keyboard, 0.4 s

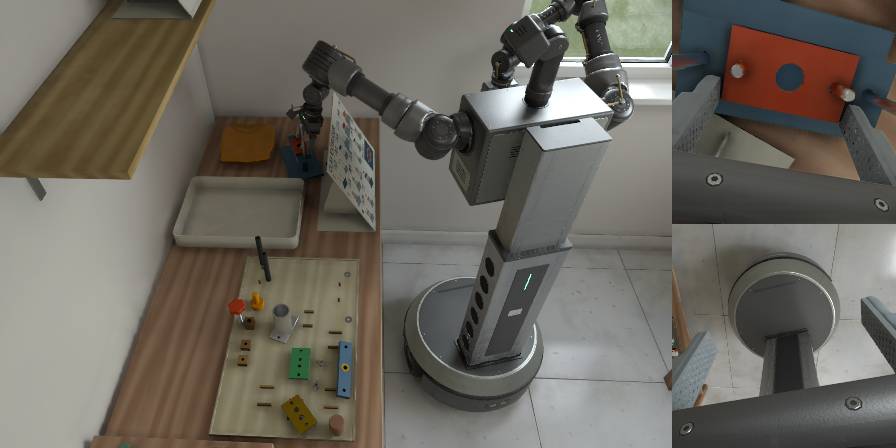R 529 1069 1514, 0 100 0, 98 0 22, 110. L -137 1174 1502, -24 97 -7, -32 -1 95, 92. Base. Camera 2063, -2 73 68, 100 2 0

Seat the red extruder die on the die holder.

L> d1 x8
